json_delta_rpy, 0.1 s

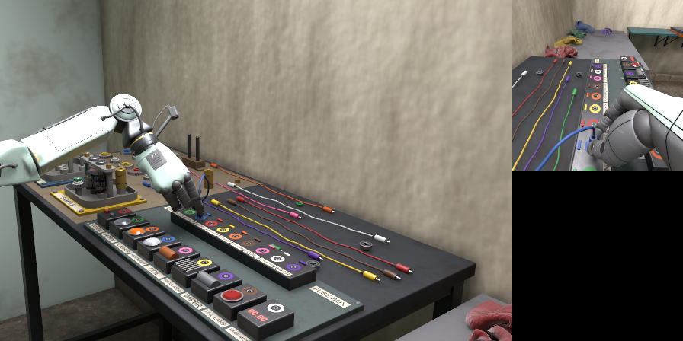R 368 -277 69, 43 -30 -85, -69 -72 -9, 0, tips 19 47 148, 21 72 150, 8 54 76, -13 52 67. Base. Camera -654 -830 476, 89 36 -27, 38 -93 2

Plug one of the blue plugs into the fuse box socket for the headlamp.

{"arm": {"position": {"x": 0.9, "y": -0.4, "z": -0.9}, "thumb": {"thumb_x": 0.0, "thumb_y": 1.0, "thumb_z": -1.0}, "index": {"index_x": 0.0, "index_y": -2.1, "index_z": -1.0}}}
